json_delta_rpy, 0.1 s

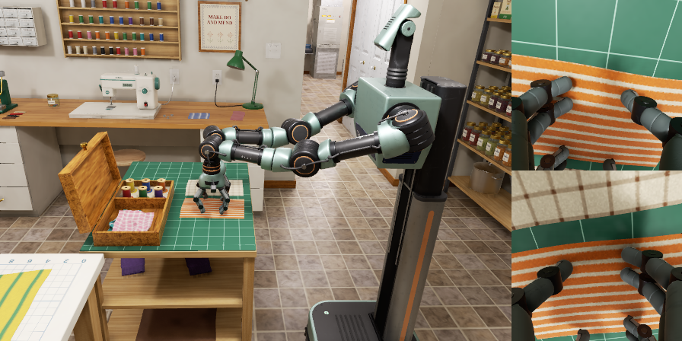R 658 -54 884, 0 2 -100, -100 8 0, 48, tips 0 -33 146, 12 32 147, -12 32 147. L 658 50 883, 0 -2 -100, 100 9 -1, 48, tips 0 33 145, 12 -32 146, -12 -32 146. Base. Camera 569 1316 1582, -4 -92 -40, -100 3 3

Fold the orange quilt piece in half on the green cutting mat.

{"left": {"grip": 0.39}}
